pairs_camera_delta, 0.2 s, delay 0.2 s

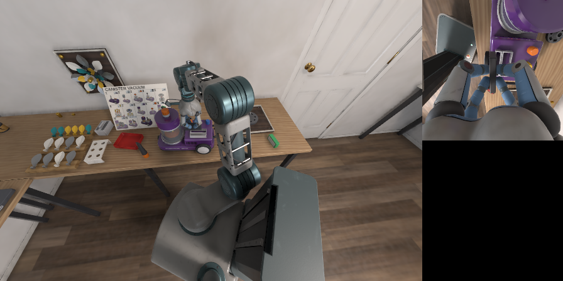R -100 -88 747, 1 62 78, 66 -59 46, 20, tips 0 -19 157, 20 0 157, 0 20 156, -19 0 157. Base. Head -69 52. Camera 785, 0 -62 -79

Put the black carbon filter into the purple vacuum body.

position x=+9 y=+4 z=+17 rotation rx=-0.2 ry=+1.8 rz=+2.3 grip=-15 thumb thumb_x=+0 thumb_y=+11 thumb_z=-5 index index_x=-18 index_y=-1 index_z=-10 middle middle_x=+2 middle_y=-15 middle_z=-7 ring ring_x=+15 ring_y=-1 ring_z=-7 | base forward=+0 left=+0 turn_left=+0.0
